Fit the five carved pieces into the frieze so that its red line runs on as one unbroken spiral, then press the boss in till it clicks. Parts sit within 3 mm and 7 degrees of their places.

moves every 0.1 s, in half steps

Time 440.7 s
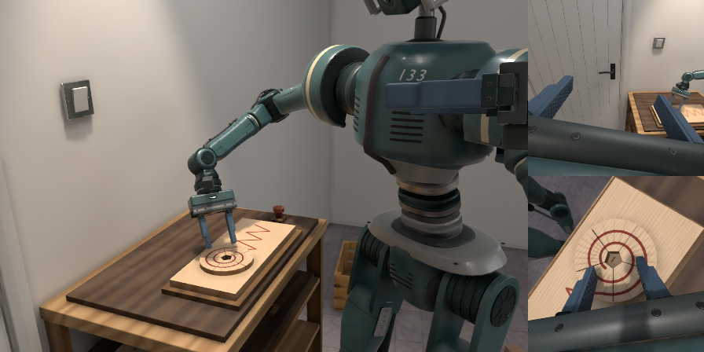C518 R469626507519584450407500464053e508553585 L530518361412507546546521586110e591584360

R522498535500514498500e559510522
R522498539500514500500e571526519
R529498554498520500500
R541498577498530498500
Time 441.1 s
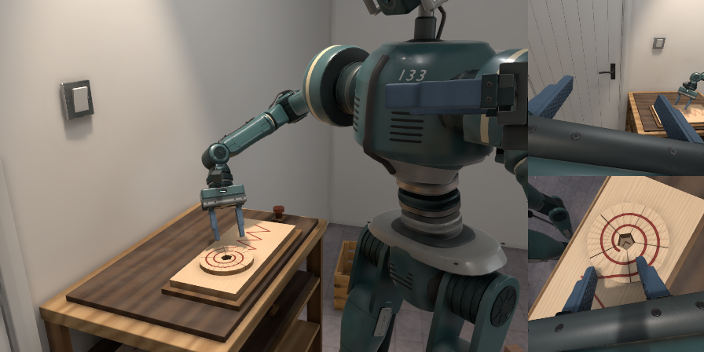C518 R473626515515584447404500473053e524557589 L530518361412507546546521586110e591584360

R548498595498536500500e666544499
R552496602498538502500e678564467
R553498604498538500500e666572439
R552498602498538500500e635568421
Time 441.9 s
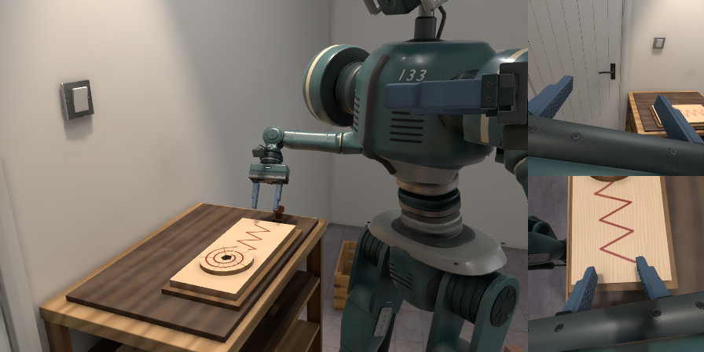C518 R498624561481581444405500533053e579580565 L530518361412507546546521586110e591584360

R546504591496534500500
R539508581498530502500
R528516562500524502500
R514526535500518500500
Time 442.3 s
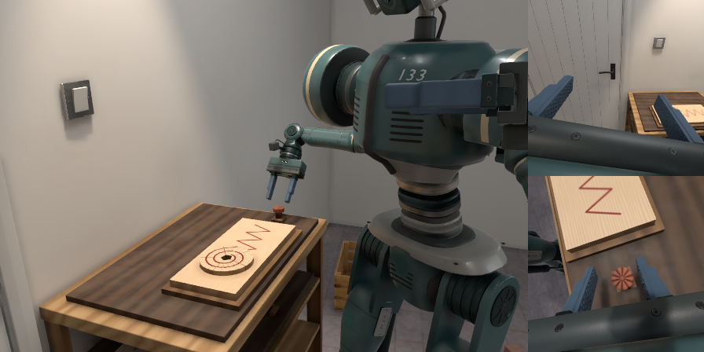C518 R507626579468580449415500553053e585579561 L530518361412507546546521586110e591584360

R503532512498510500500
R494530498
R493524492
R494516494
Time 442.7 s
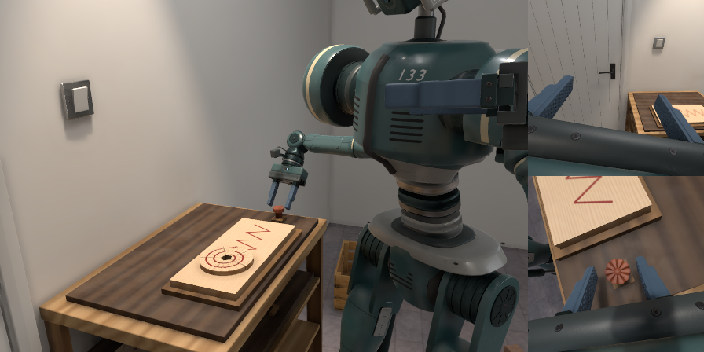C518 R507632580465579450418500557053e584581560 L530518361412507546546521586110e591584360

R496510496
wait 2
R500500500
hold
R502500500502500500490
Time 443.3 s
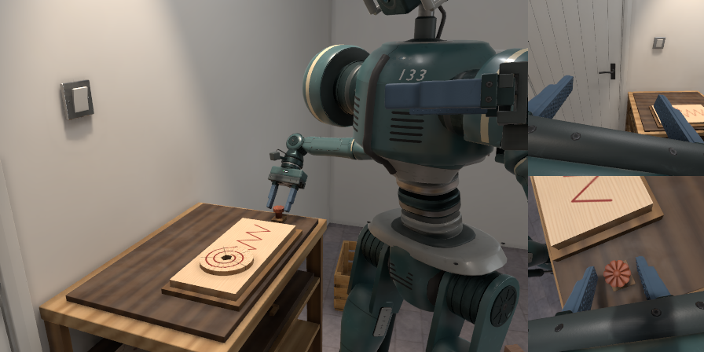C518 R507634579466579450418500557053e584582560 L530518361411507546546521586110e591584360

R502500502
R502498502500500500469
hold
R500500500
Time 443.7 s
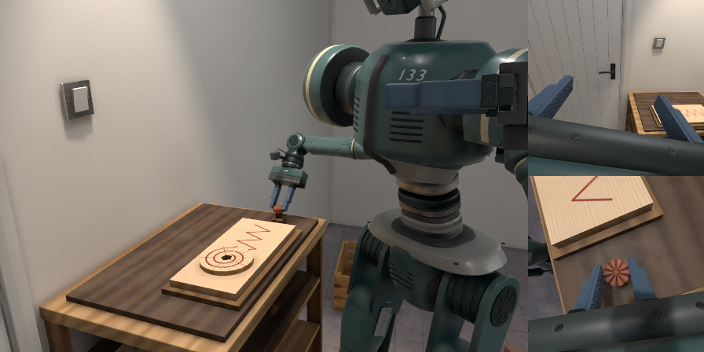C518 R507633580466580450418500557033e584582559 L530518361411507546546521586110e591584360

hold
R500492500
R500478500
R497460492
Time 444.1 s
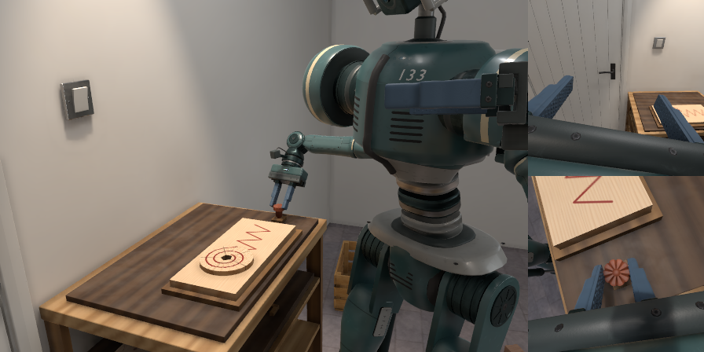C518 R507631580466580450418500557032e584581560 L530518361411507546546521586110e591584360

R491444477e508494497
R481446453e499518480
R465460424e494532470
R454476401500500500500e492532471
